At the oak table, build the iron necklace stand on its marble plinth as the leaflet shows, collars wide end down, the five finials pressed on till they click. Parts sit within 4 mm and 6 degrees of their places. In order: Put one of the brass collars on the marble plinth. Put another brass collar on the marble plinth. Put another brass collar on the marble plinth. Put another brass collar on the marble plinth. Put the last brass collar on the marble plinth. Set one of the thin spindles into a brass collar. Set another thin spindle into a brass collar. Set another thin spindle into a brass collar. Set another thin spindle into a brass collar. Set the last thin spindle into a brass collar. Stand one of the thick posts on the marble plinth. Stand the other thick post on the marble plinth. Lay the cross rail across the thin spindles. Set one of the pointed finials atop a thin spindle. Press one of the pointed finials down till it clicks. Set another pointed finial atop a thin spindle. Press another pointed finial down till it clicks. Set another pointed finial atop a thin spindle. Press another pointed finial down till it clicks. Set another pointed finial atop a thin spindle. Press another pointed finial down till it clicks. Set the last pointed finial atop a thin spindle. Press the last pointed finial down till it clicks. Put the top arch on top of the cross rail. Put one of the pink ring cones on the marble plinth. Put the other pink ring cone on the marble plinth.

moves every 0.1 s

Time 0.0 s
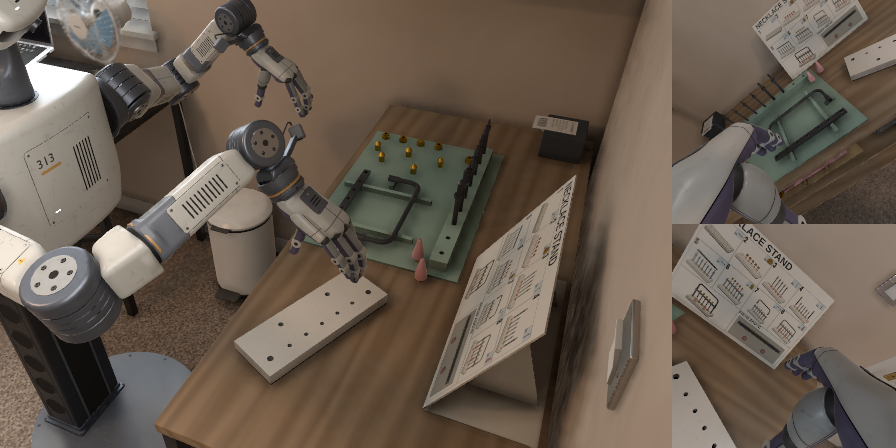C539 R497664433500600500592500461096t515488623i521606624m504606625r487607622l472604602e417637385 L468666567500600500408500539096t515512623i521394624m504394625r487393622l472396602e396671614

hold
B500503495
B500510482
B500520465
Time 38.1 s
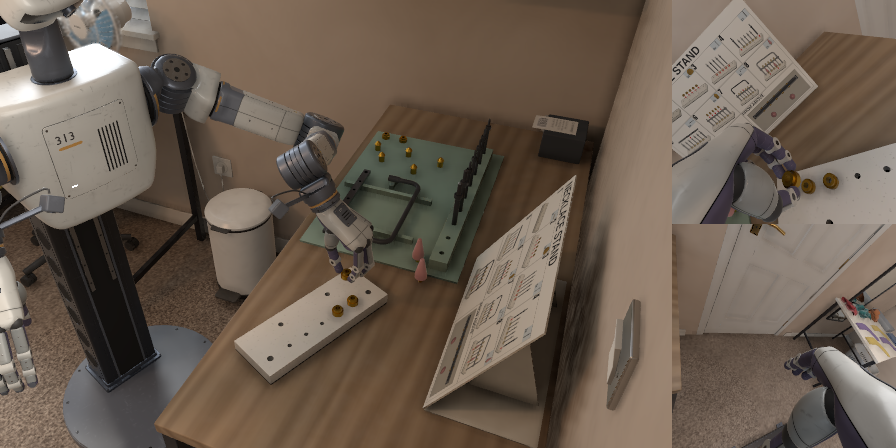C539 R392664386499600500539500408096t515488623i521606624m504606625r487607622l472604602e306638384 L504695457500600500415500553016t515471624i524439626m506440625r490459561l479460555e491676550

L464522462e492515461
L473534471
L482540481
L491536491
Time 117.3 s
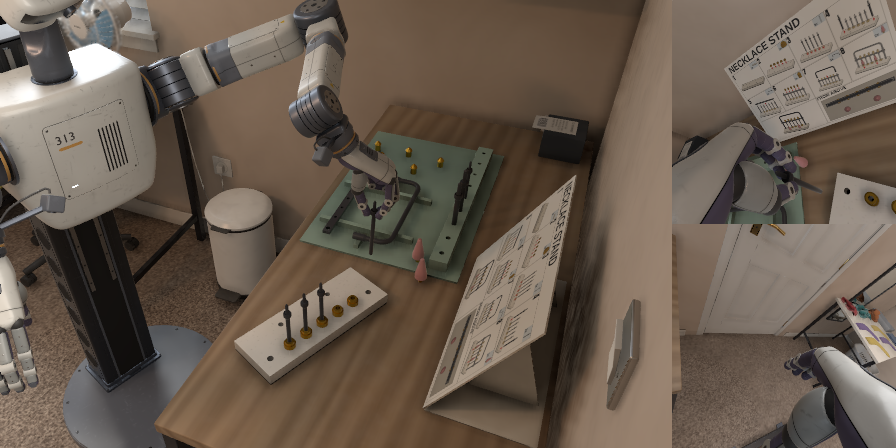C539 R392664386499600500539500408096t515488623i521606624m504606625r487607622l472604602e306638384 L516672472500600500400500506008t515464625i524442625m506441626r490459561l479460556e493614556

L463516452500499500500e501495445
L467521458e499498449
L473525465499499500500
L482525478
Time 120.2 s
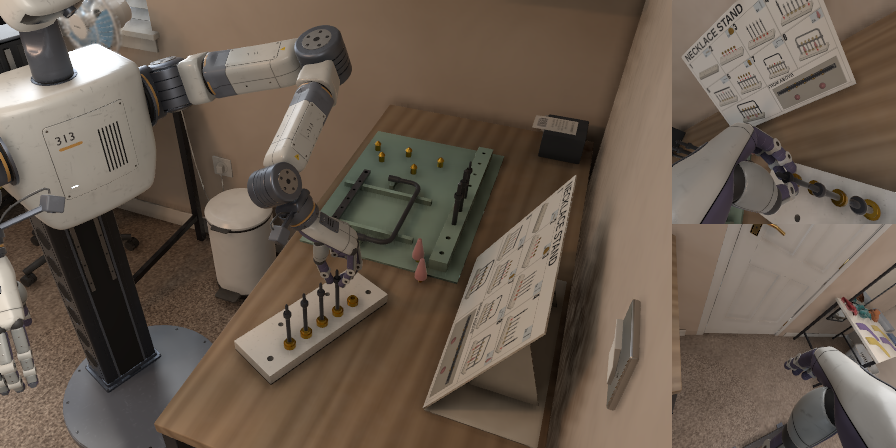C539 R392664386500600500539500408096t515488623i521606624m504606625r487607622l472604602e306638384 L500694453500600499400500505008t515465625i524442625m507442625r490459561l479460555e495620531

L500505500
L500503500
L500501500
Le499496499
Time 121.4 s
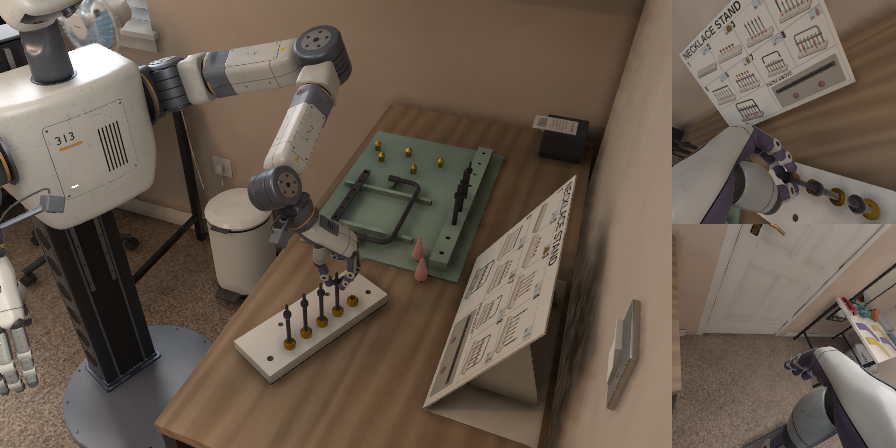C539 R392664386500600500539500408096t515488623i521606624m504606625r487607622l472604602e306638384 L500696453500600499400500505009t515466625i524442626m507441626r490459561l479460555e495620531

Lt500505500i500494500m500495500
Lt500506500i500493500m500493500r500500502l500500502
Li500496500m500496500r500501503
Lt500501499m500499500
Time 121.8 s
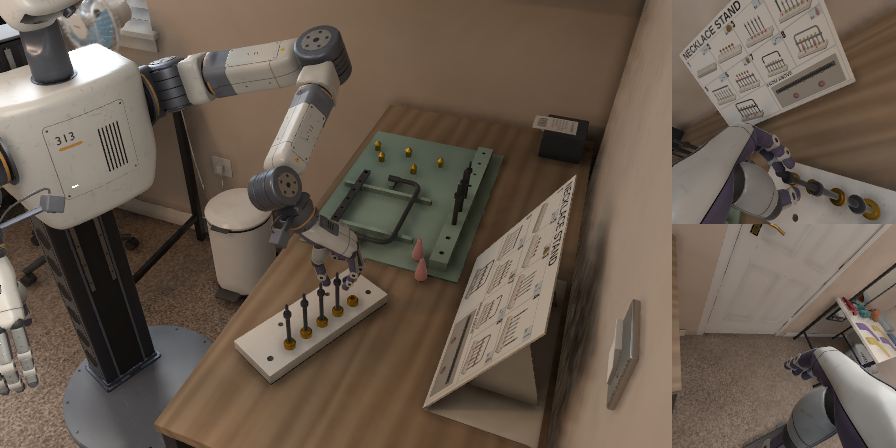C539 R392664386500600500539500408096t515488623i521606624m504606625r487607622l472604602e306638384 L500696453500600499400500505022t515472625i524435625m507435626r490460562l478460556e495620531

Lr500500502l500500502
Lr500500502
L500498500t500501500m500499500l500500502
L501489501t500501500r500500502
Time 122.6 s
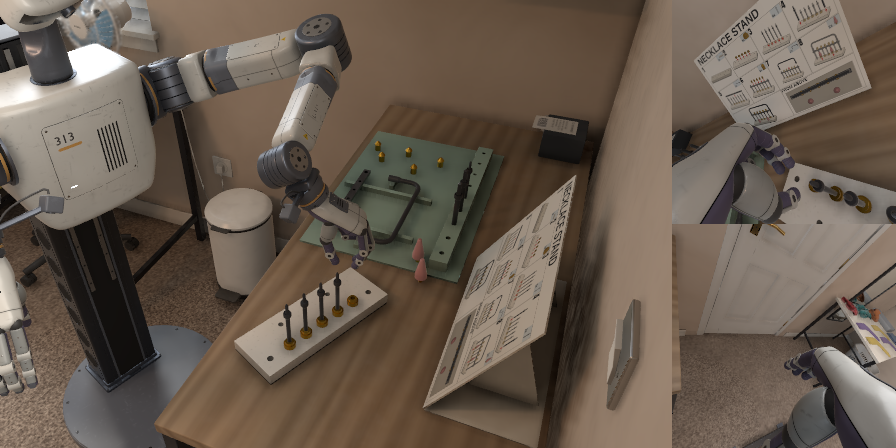C539 R392664386500600500539500408096t515488623i521606624m504606625r487607622l472604602e306638384 L506686460500600499400500505022t515472624i524435625m507434626r490460566l479461559e495617539

L538489545e500501554
L540494547501502500500e498505554
L540494547e496509552
L539494547e493510550
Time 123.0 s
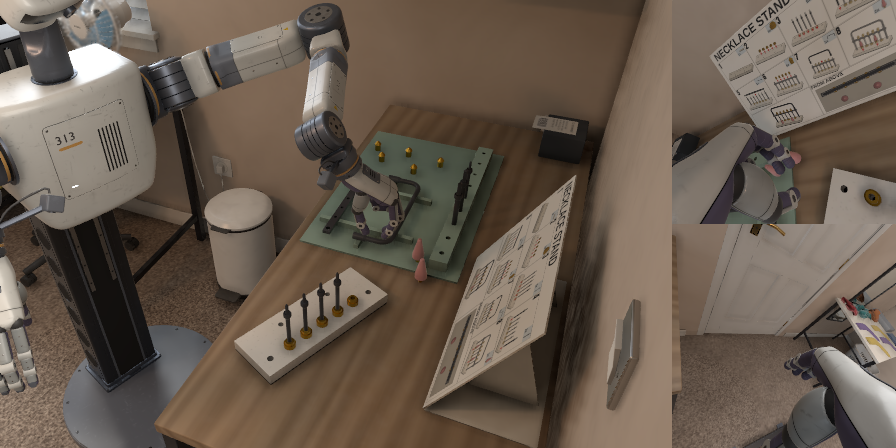C539 R392664386500600500539500408096t515488623i521606624m504606625r487607622l472604602e306638384 L521683477500600500400500507022t515472624i524435625m507434626r490460566l479461559e494619559

L539495547500501500500e491512548
L539495546e490513544
L540495547500501500500e489514540
L539494547500501500500e488513536
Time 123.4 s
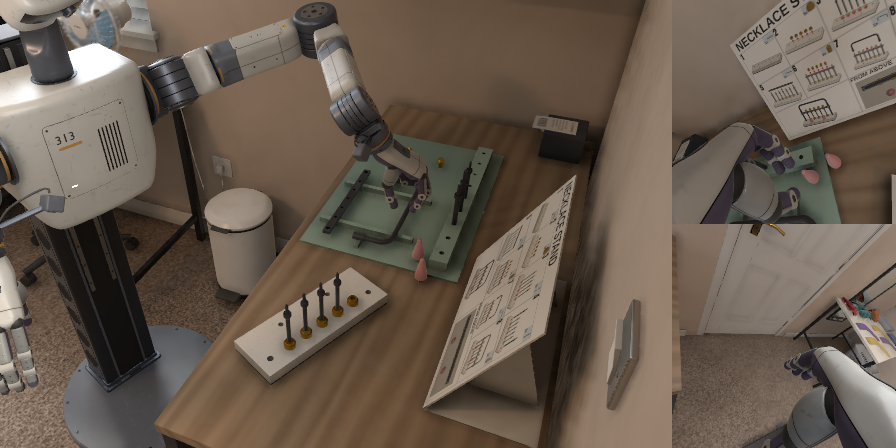C539 R392664386500600500539500408096t515488623i521606624m504606625r487607622l472604602e306638384 L537681495499600500400499509022t515472624i524435625m507434626r490460566l479461559e491624577

L539495547e488513531
L539494547500501499500e488513528
L539494547500501499500e489513524
L540494547500502499500e490511520
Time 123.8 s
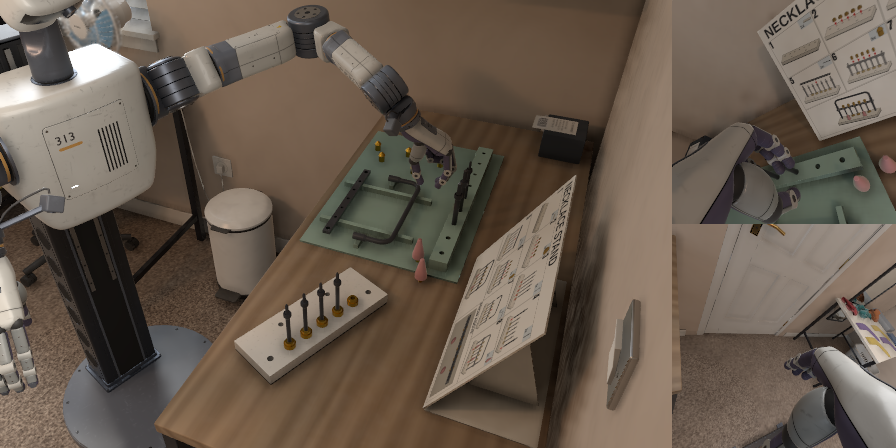C539 R392664386500600500539500408096t515488623i521606624m504606625r487607622l472604602e306638384 L552679513500600500401500510022t515472624i524435625m507434626r490460566l479461559e486629588

L539494547e492507515
L539495547e493506512
L539495547500501500500
L539497547
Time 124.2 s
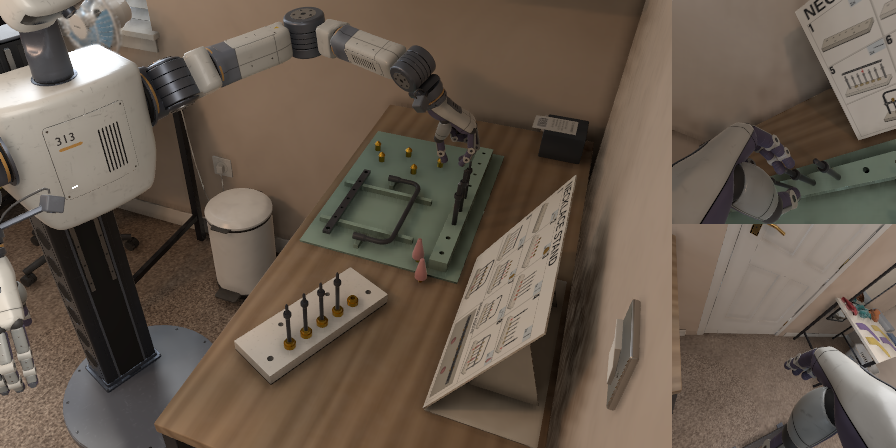C539 R392664386500600500539500408096t515488623i521606624m504606625r487607622l472604602e306638384 L567677531499600500401499512022t515472624i524435625m507434626r490460566l479461559e483631593

L538500545501501500500
L532514538
L524525528500501499500
L513529516
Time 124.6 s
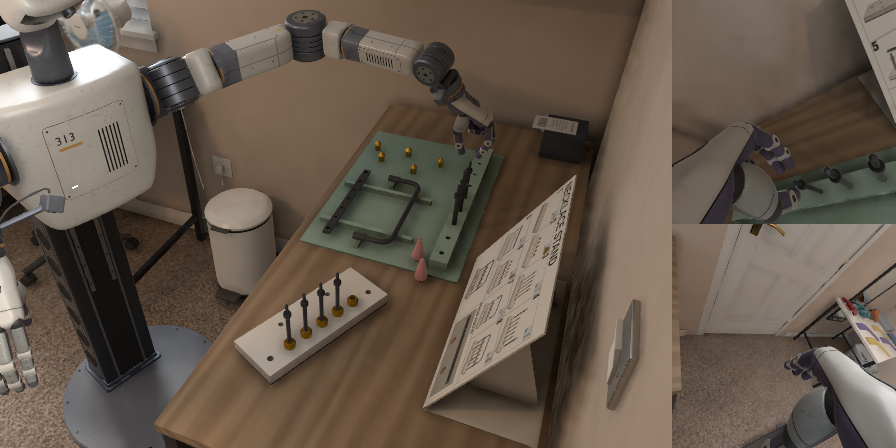C539 R392664386500600500539500408096t515488623i521606624m504606625r487607622l472604602e306638384 L578683545499600500401499513022t515472624i524435625m507434626r490460566l479461559e484633592

L506523508
L501513502
L500506500
hold
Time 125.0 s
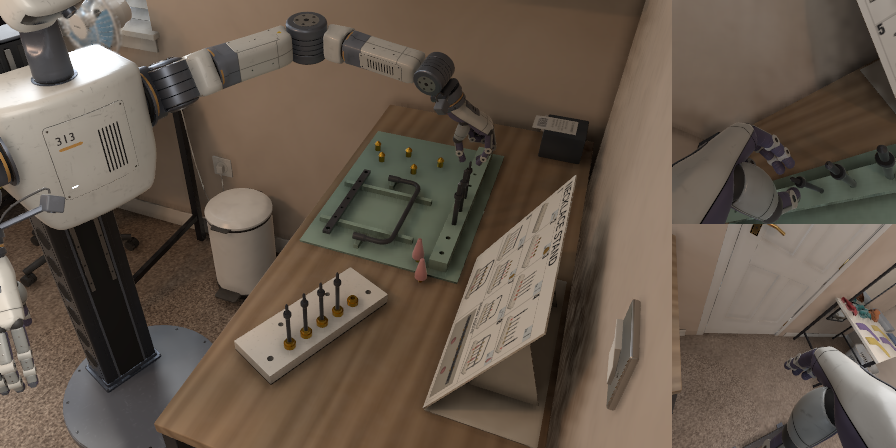C539 R392664386500600500539500408096t515488623i521606624m504606625r487607622l472604602e306638384 L579688546500600500401500513022t515472624i524435625m507434626r490460566l479461559e484634593

hold
hold
L500507499
L500515499
L500520499
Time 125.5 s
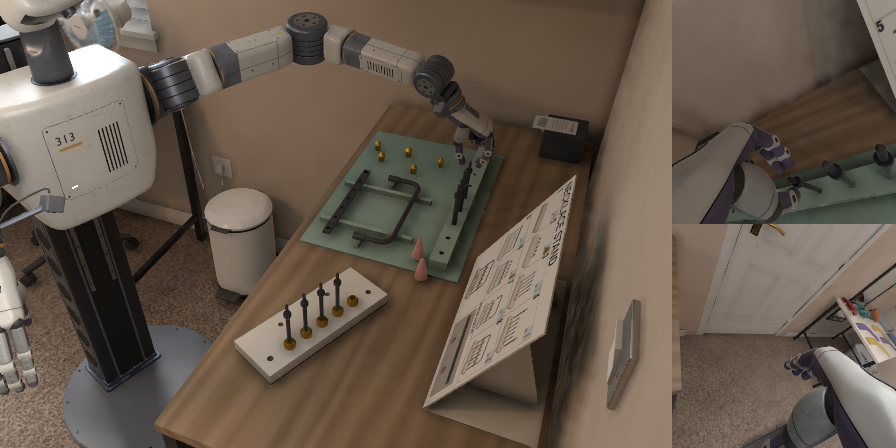C539 R392664386500600500539500408096t515488623i521606624m504606625r487607622l472604602e307638383 L579690546500600500401500513022t515472624i524435625m507434626r490460566l479461559e484635592

L500518500
L500511500
hold
hold
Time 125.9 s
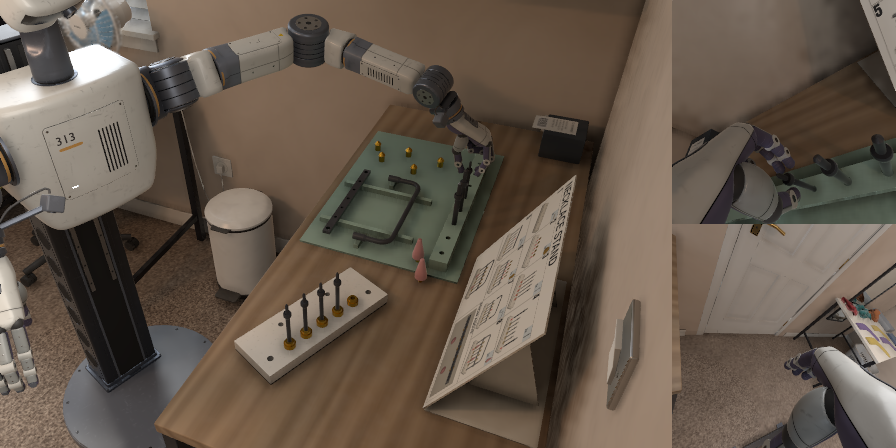C539 R392664386500600500539500408096t515488623i521606624m504606625r487607622l472604602e307638383 L579695546500600500401500513022t515472624i524435625m507434626r490460566l479461559e484635592

Lt500495500i500505500m500506500
hold
Li500506500m500506500
Lt500496500i500506500m500506500
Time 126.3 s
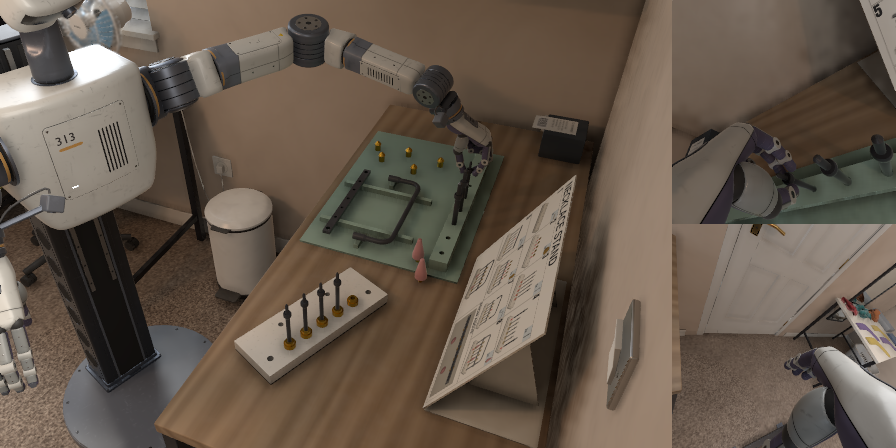C539 R392664386500600500539500408096t515488623i521606624m504606625r487607622l472604602e307638383 L579695545500600500401500513012t515467624i524441626m507440626r490460566l479461559e484635592

Lt500496500i500506500m500506500
Lt500498500i500506499m500506499
Lt500499500i500505500m499502499
Lt501494498i499502499m499503498r500500499l500500499
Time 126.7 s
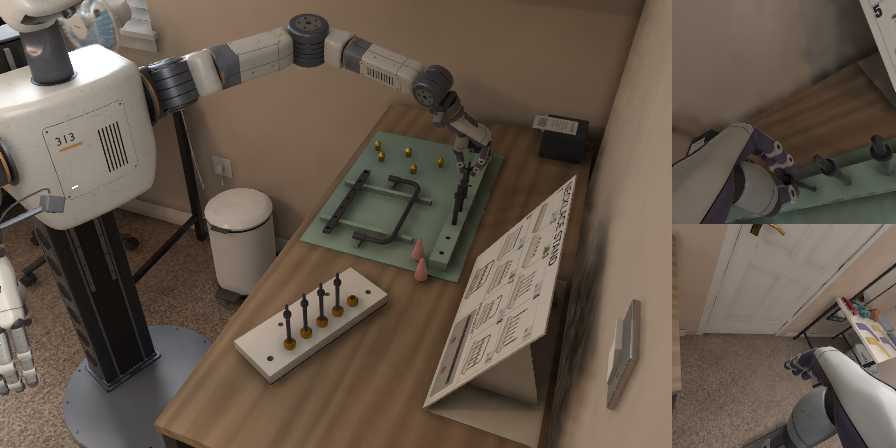C539 R392664386500600500539500408096t515488623i521606624m504606625r487607622l472604602e306638384 L579695545500600500401500513008t515468625i525446626m506444626r490460566l479461559e484635592

Lr500500497l500500498
Lt501492498i499502499m500504499
Lr500500497l500500498
hold
Lt499494499r500499498l500499498
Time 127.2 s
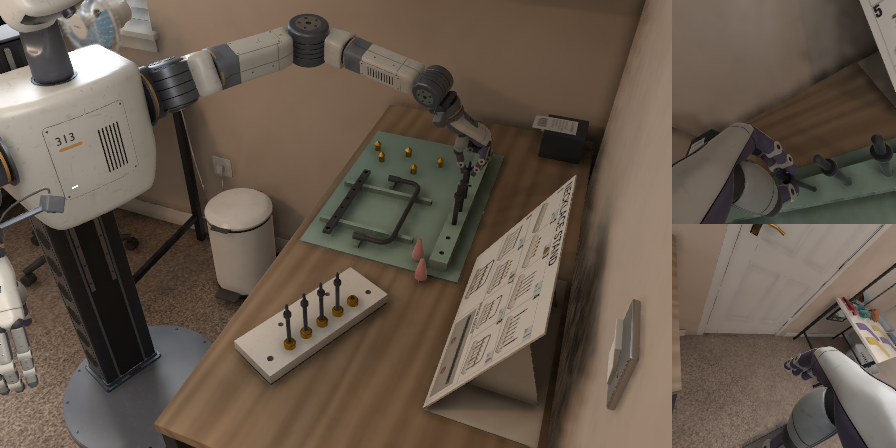C539 R392664386500600500539500408096t515488623i521606624m504606625r487607622l472604602e306638384 L579695546500600500401500513007t516466625i524445626m506444626r491460563l479461557e484635592

hold
L500495500
L500485500
L500473500
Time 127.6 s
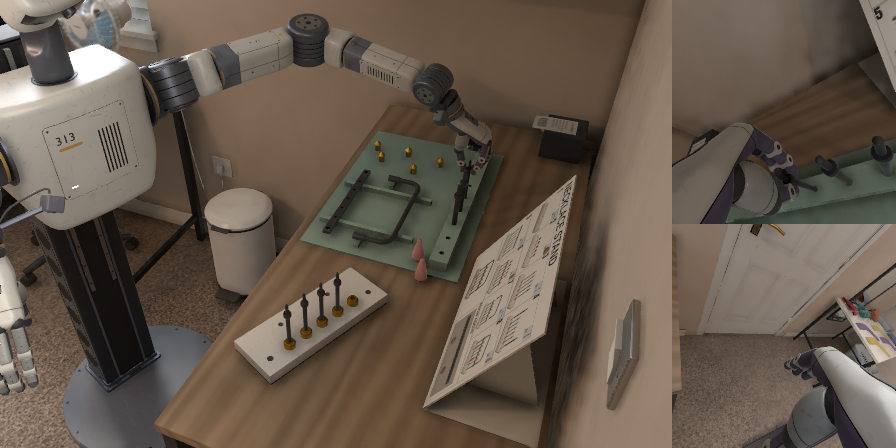C539 R392664386500600500539500408096t515488623i521606624m504606625r487607622l472604602e306638384 L579693546500600500401500513007t515466625i524445626m506444626r491459561l479460555e484635592

L500463499
L498455498
L498445496
L495440493
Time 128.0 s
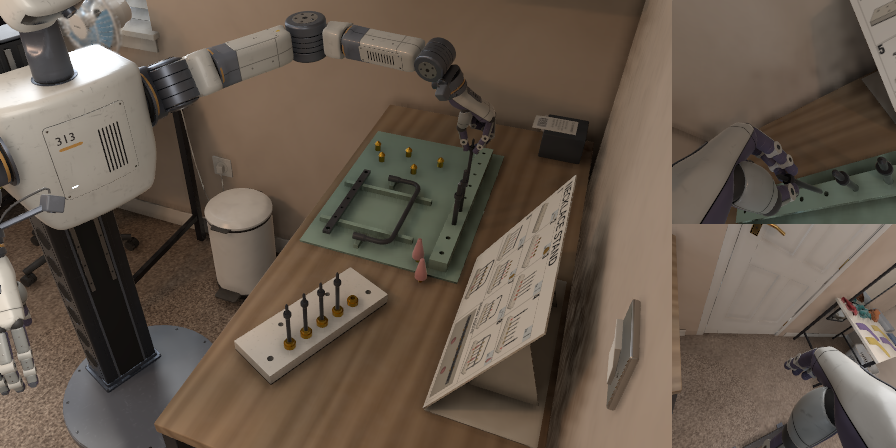C539 R392664386500600500539500408096t515488623i521606624m504606625r487607622l472604602e306638384 L578676545500600500401500513007t515466625i524445626m506444626r491459561l479460555e484633592

L491439489
L485443483
L479448475501499500500e502481492
L473457466
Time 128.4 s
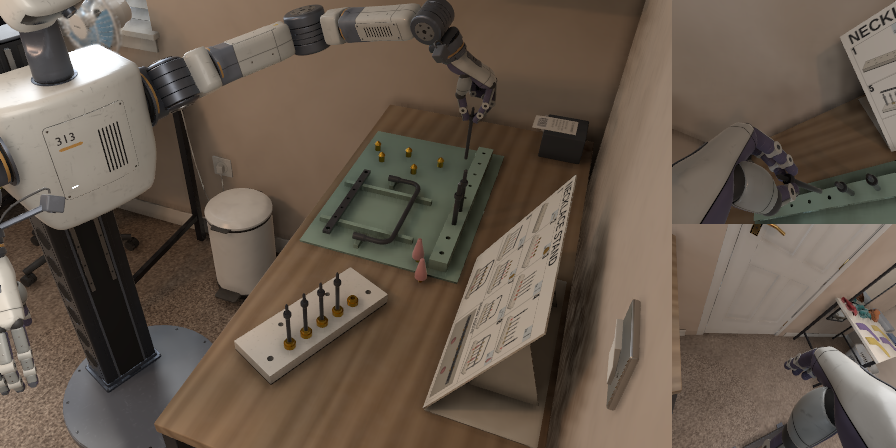C539 R392664386500600500539500408096t515488623i521606624m504606625r487607622l472604602e306638384 L573655539500600500401500513007t515466625i524445626m506444626r491459561l479460555e484628590

L467469459
L464484455500499501500
L462497453500498501500
L461506452e504492490
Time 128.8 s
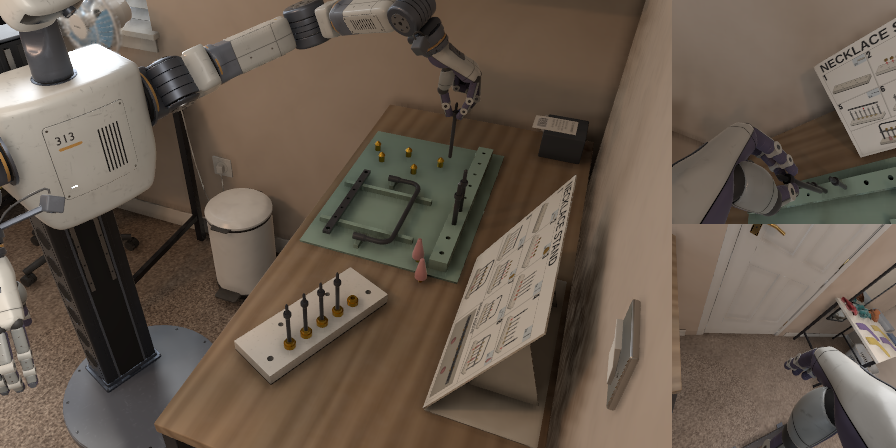C539 R392664386500600500539500408096t515488623i521606624m504606625r487607622l472604602e306638384 L560646523500600500401500511007t515466625i524445626m506444626r491459561l479460555e485623587

L461514452e504492489
L462519453500499500500e505491486
L463522455
L463524455500499501500
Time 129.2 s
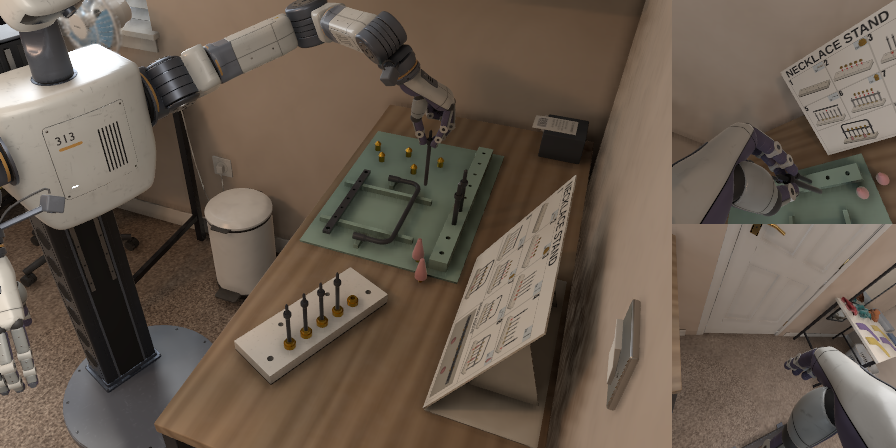C539 R392664386500600500539500408096t515488623i521606624m504606625r487607622l472604602e306638384 L545653505501600501400501509007t515466625i524445626m506444626r491459561l479460555e487620582

L464525455500499501500
L464524455
L463524454499499500500e509490467
L463524455499498500500
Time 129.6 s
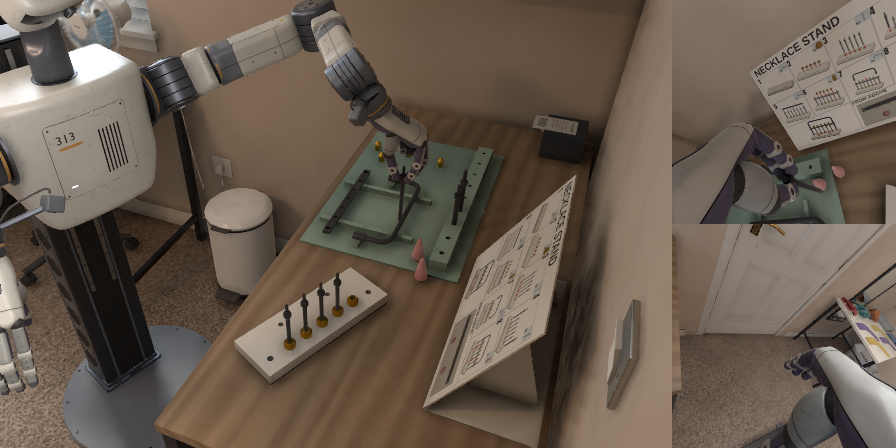C539 R392664386499600500539500408096t515488623i521606624m504606625r487607622l472604602e307638383 L531662487500600501400500508007t515466625i524445626m506444626r491459561l479460555e491618571

L463524455
L464524455500499501500
L464524455500499501500e506495451
L466527458e504497452
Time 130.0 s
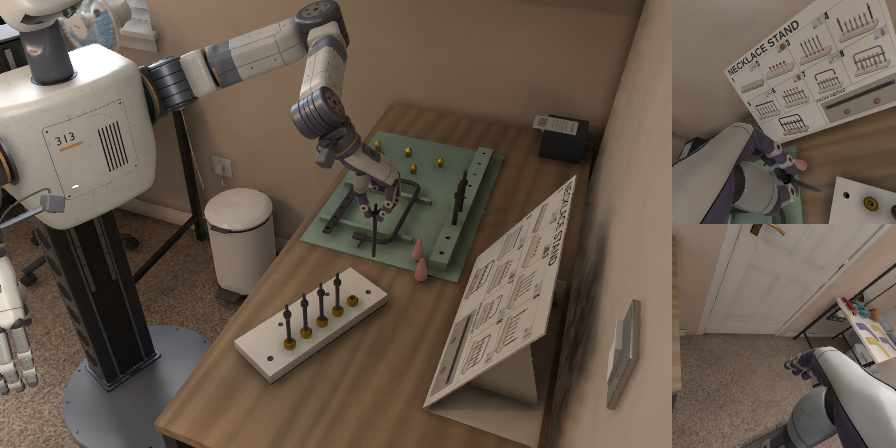C539 R392664386499600500539500408096t515488623i521606624m504606625r487607622l472604602e307638383 L517672470500600500400500506007t515466625i524445626m506444626r491459561l479460555e494616555

L470530464500499500500e503502457
L479531475e502506467
L489527487
L496518495
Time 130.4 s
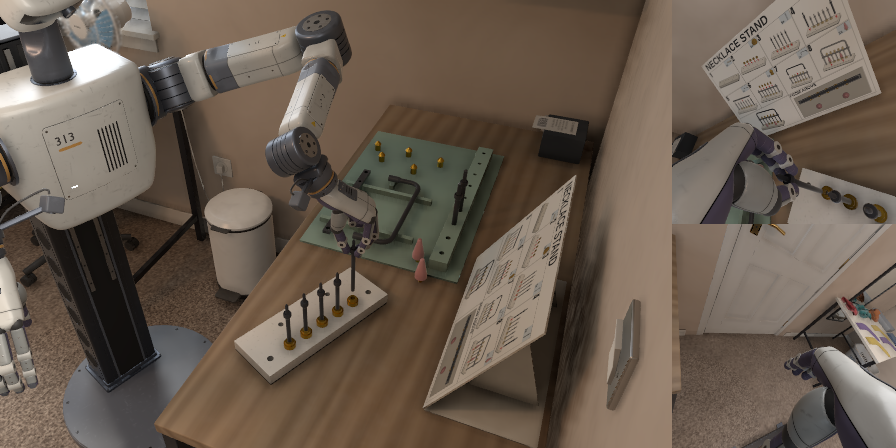C539 R392664386499600500539500408096t515488623i521606624m504606625r487607622l472604602e306638383 L508683459500600501400500505007t515466625i524445626m506444626r491459561l479460555e495617541

L499508499
hold
L500500500
hold
hold
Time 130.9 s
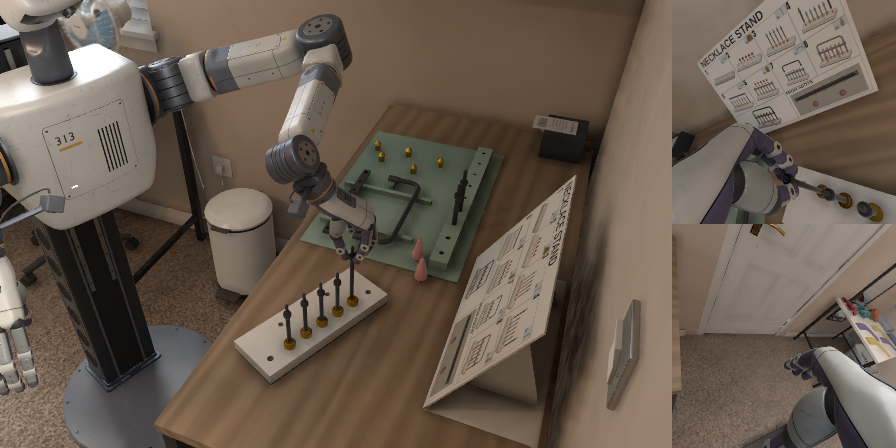C539 R392664386500600500539500408096t515488623i521606624m504606625r487607622l472604602e306638384 L508685459500600500400500505007t515466625i524445626m506444626r491459561l479460555e495618541

L501502501
L501504501
L501505501
L501505500
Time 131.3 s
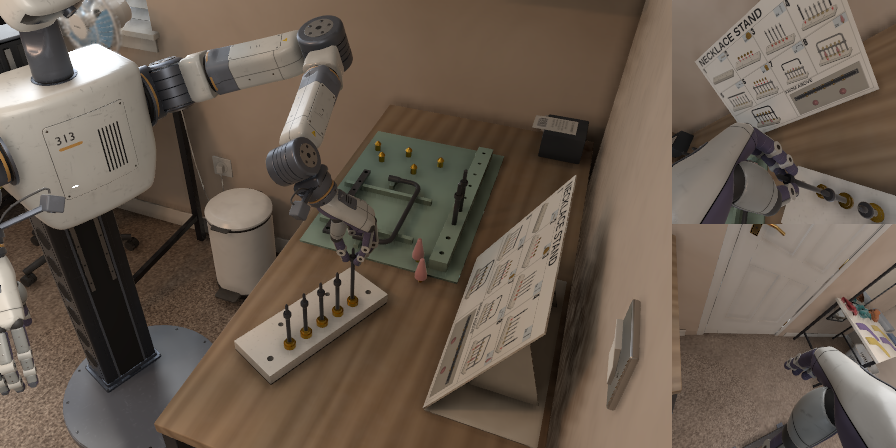C539 R392664386500600500539500408096t515488623i521606624m504606625r487607622l472604602e306638384 L508687459500600500400500505007t515466625i524445626m506444626r491459561l479460555e495619541

L500506500
L500506500
L499506500
L500506500
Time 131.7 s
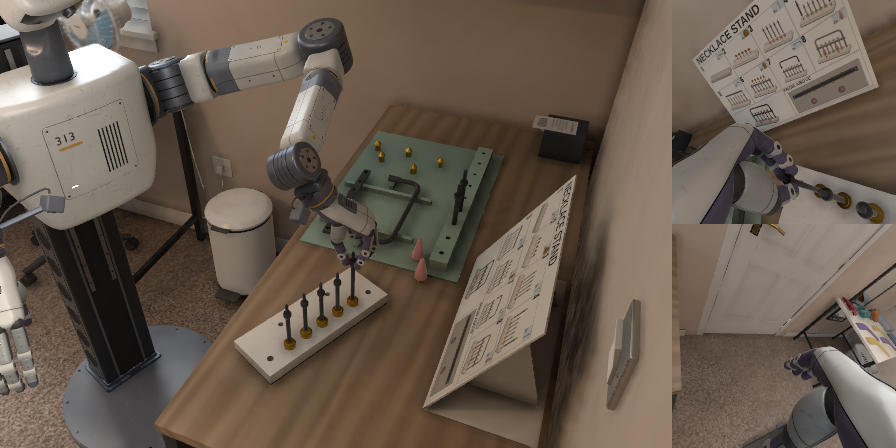C539 R392664386500600500539500408096t515488623i521606624m504606625r487607622l472604602e306638384 L508689459500600500400500505007t515466625i524445626m506444626r491459561l479460555e496620541

L500506500
L500506500
L500505499
L500506499
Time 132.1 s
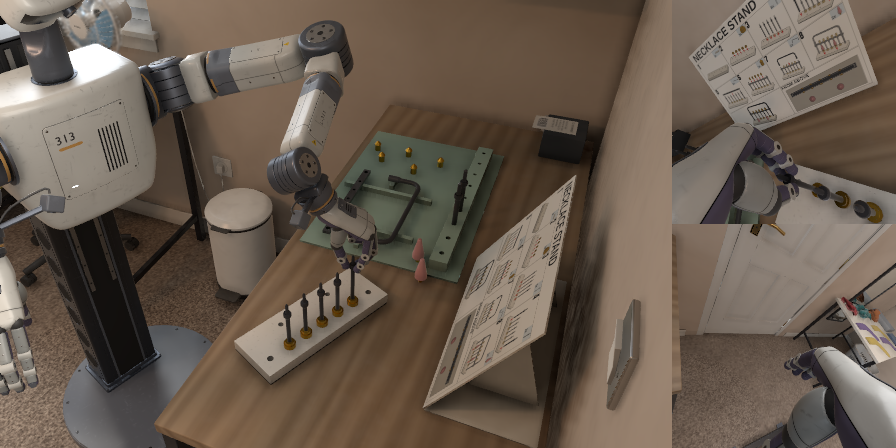C539 R392664386500600500539500408096t515488623i521606624m504606625r487607622l472604602e306638384 L508691459500600500400500505007t515466625i524445626m506444626r491459561l479460555e496621540

L500506499
L500506500
L500505500
L500506500
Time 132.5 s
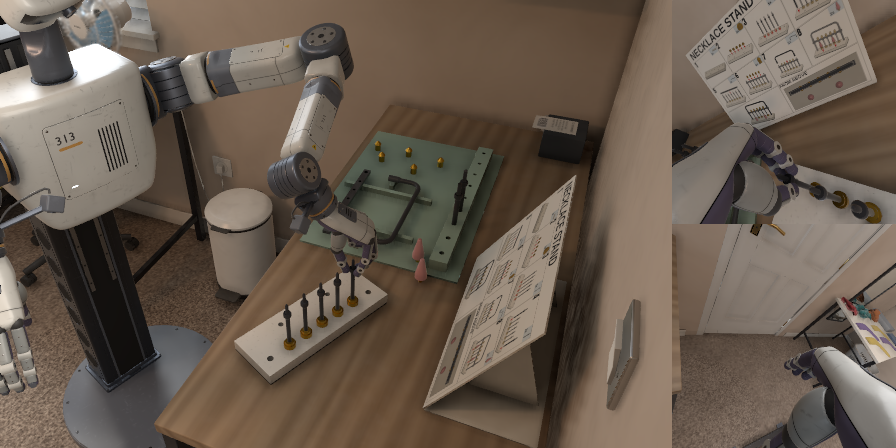C539 R392664386500600500539500408096t515488623i521606624m504606625r487607622l472604602e306638384 L508693459500600500400500505007t515466625i524445626m506444626r491459561l479460555e496622540

L499506500
L500505500
L500503500
hold
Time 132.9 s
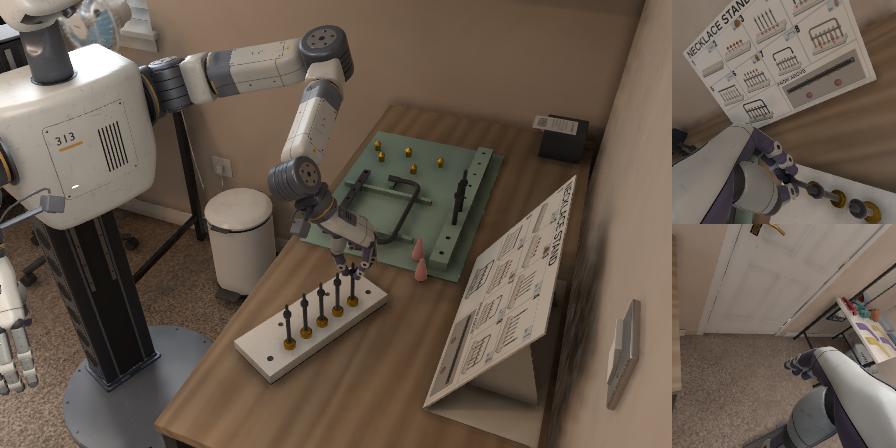C539 R392664386500600500539500408096t515488623i521606624m504606625r487607622l472604602e306638384 L508695459500600500400500505007t515466625i524446626m506444626r491459561l479460555e496623539

hold
Lt499495498i499502499m500503498r500500499
Lt500498500i500501500m500501500
Lt500501500i500499500m500499500r500500501
Lt500503500i500497500m500497500r500500501
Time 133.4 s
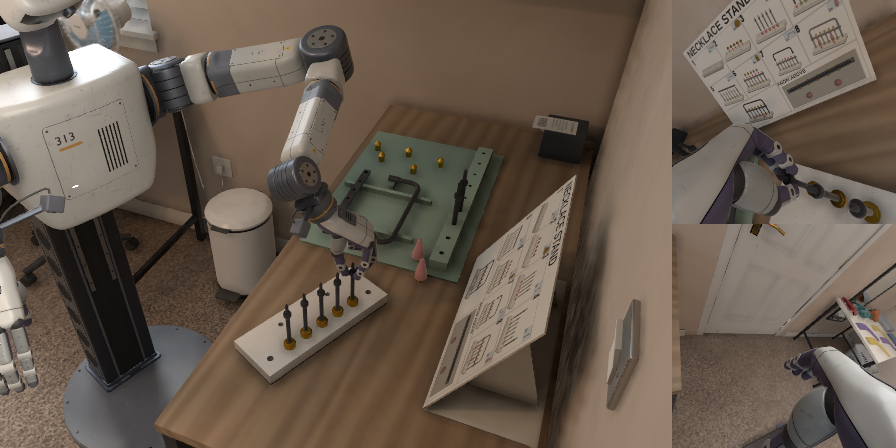C539 R392664386500600500539500408096t515488623i521606624m504606625r487607622l472604602e306638384 L508695459500600500400500505009t515468625i524445626m506443627r491459561l479460555e496623539

Lt500505500i500494500m500495500
Lt500508499i500489499m500490499r500500502l500500502
Lt500503499i500492499m500493499
Lt500500499m500497499
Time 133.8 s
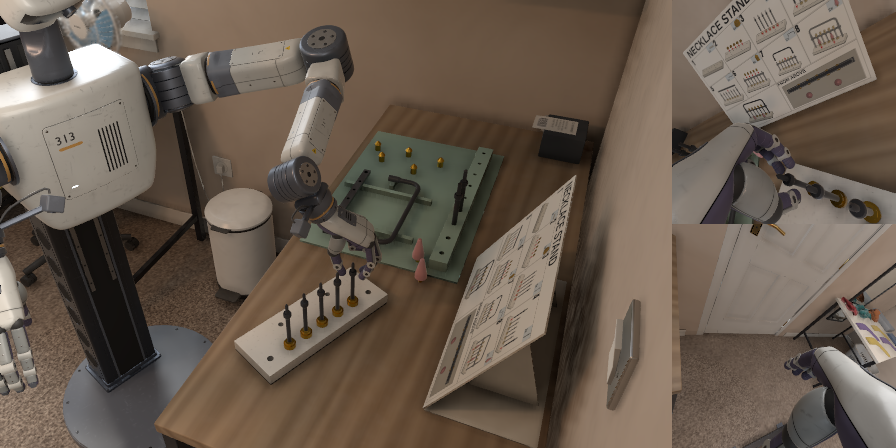C539 R392664386500600500539500408096t515488623i521606624m504606625r487607622l472604602e306638384 L508695459500600500400500505024t515473624i524435625m506434625r491459563l478460557e496623539

L500498500t500501500i500497500m500498500r499500502l500500502
L500489500t500501500
L502477502r500500502e498488507
L510465511e497484518
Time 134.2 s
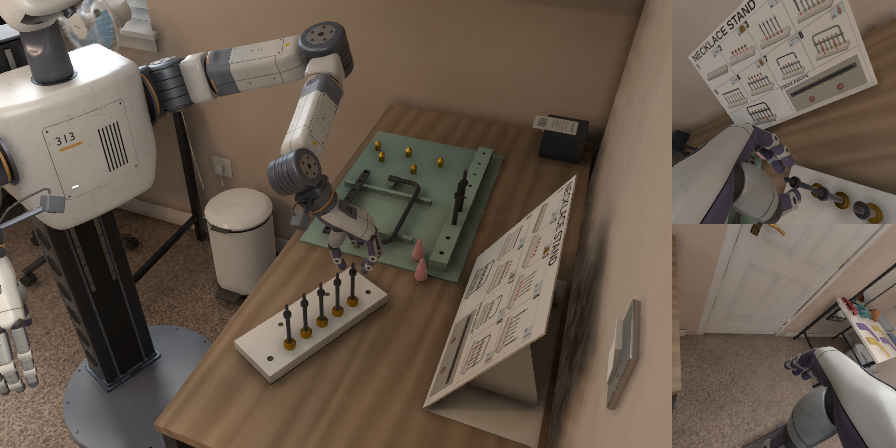C539 R392664386500600500539500408096t515488623i521606624m504606625r487607622l472604602e306638384 L509690459500600500400500505026t515474624i524433625m507433626r490459565l478460559e496622540

L519460523l500501501e496483531
L530468535500501500500
L537482543500502500500
L541493547l501500500
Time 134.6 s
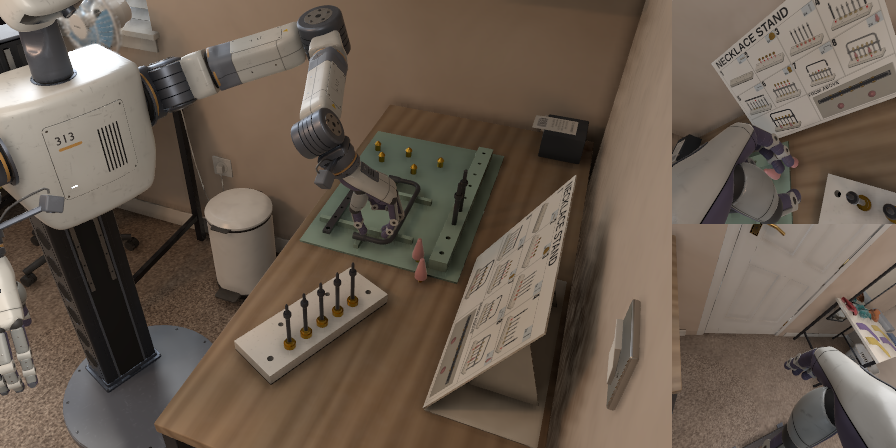C539 R392664386500600500539500408096t515488623i521606624m504606625r487607622l472604602e306638384 L521679473500600500400500506026t515474624i524433625m507433626r490459566l478461560e495618555

L541495547500502500500e493509549
L541495547
L541494547
L541495547500501500500
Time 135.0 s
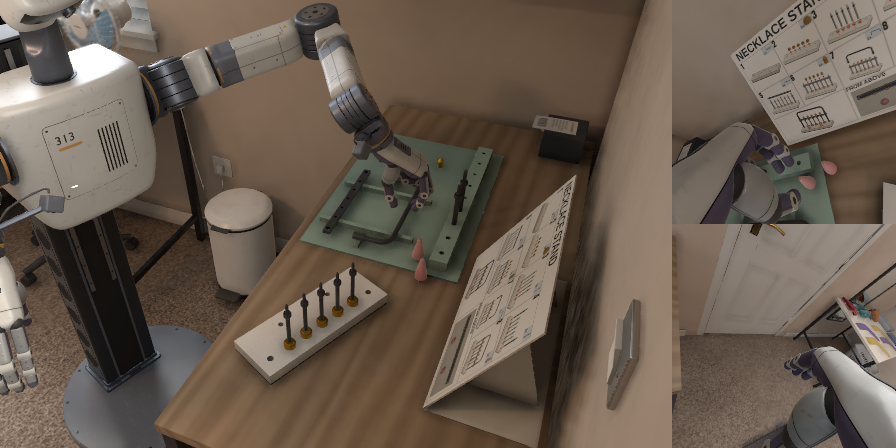C539 R392664386500600500539500408096t515488623i521606624m504606625r487607622l472604602e306638384 L536677491500600500400500508026t515474624i524433625m507433626r490459566l479461559e492623572

L541495547500502500500
L542496548e489510529
L541495547500502499500
L541494548
